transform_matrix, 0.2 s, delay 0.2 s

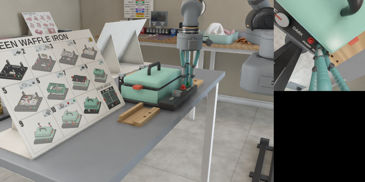R 387 -40 45, 0 0 -100, 100 0 0, 14. Base. Camera 43 1014 355, 46 -83 -31, -88 -48 0
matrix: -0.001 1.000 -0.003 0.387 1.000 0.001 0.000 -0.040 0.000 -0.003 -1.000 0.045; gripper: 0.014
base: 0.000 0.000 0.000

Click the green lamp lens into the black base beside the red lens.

gripper: 0.024
